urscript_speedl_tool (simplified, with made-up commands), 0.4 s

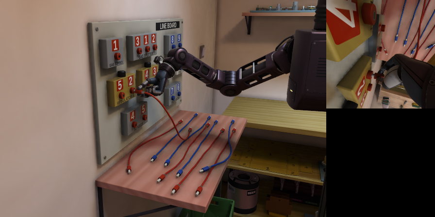R -85 268 1069, -82 7 -56, 11 99 -3, 0, tips 8 32 103, 13 52 105, 6 38 53, -9 36 47, -19 35 43. Base. Camera 547, 0 30 95, 100 0 0

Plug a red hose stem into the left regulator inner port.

speedl(in_tool([0.012, -0.003, 0.005, -0.04, 0.01, 0.07]), a=5)
rq_move(255)
set_thumb([-0.001, -0.001, 0.002])
set_index([0.000, -0.002, 0.000])
set_middle([0.000, 0.000, 0.000])
set_ring([0.000, 0.000, -0.003])
set_little([0.000, 0.000, 0.000])
set_base([0.000, 0.000, 0.000])
